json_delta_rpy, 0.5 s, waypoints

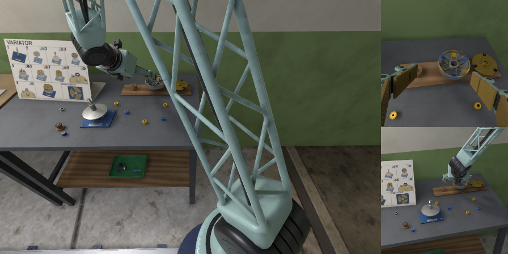R 812 -85 140, 45 -53 -72, -77 -64 -1, 130. Base. Camera 44 164 607, 55 -40 -74, -59 -81 0

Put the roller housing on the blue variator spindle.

{"arm": {"position": {"x": 13.0, "y": -58.4, "z": -27.8}, "rotation": {"roll": -1.1, "pitch": -0.5, "yaw": -5.4}}, "base": {"forward": 0.0, "left": -0.1, "turn_left": 0.0}}
